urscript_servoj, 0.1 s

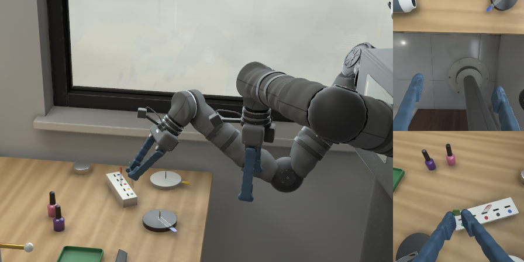R joints 32 -12 20 100 141 111 114, 677 -266 101, 62 10 -78, 18 -98 1, 10. L joints 116 25 -106 116 -97 91 -144, 413 48 242, 0 0 -100, -36 -93 0, 124. Camera 743 1344 1012, -13 -89 -43, -99 13 3
servoj([0.5606, -0.2045, 0.3414, 1.7370, 2.4536, 1.9439, 1.9946]) # right
rq_move(233) # right
servoj([2.0310, 0.4378, -1.8578, 2.0159, -1.6927, 1.5849, -2.5086]) # left
rq_move(0) # left

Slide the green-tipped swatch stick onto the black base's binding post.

servoj([0.6142, -0.1917, 0.2155, 1.7002, 2.1621, 2.1524, 2.1210]) # right
rq_move(255) # right
